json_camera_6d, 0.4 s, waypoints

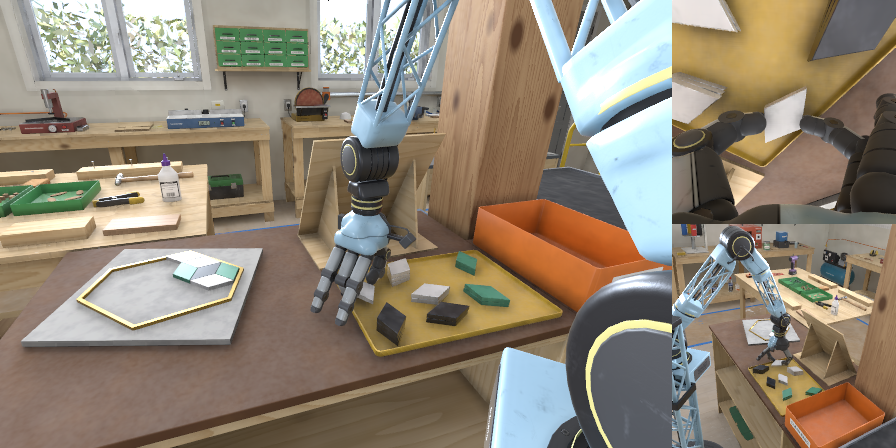R 57 135 762, -1 92 39, -62 30 -73, 38, tips 0 -33 158, 30 114 166, 0 29 160, -30 114 166. Base. Camera 1329, 1 -92 -39
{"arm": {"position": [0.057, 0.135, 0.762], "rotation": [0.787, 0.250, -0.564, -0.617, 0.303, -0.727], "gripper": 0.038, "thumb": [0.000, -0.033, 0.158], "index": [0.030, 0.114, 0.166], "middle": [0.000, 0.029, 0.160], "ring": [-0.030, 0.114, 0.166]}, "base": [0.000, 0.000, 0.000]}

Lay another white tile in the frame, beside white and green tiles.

{"arm": {"position": [0.012, 0.117, 0.754], "rotation": [0.673, 0.300, -0.676, -0.739, 0.257, -0.622], "gripper": 0.023, "thumb": [0.000, -0.031, 0.157], "index": [0.030, 0.112, 0.167], "middle": [0.000, 0.026, 0.159], "ring": [-0.030, 0.113, 0.166]}, "base": [0.000, 0.000, 0.000]}
